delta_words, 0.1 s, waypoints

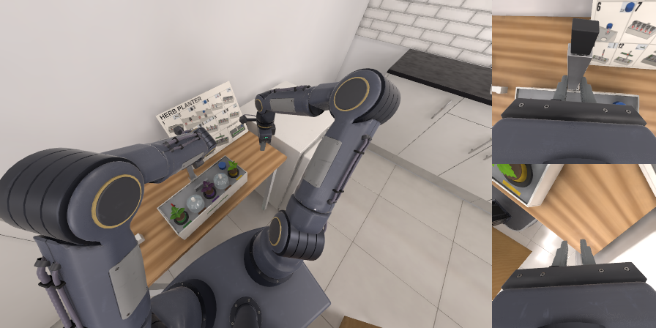R 74 558 513, 0 100 0, -4 0 100, 24. L -236 535 398, -48 83 29, 68 14 72, 23. Base. Camera 710, 0 81 59, 100 0 0

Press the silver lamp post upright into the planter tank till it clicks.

R right 0 cw 1 L right 1 down 3 away 2 tipaway 4 tipleft 1 close 10 B500500500
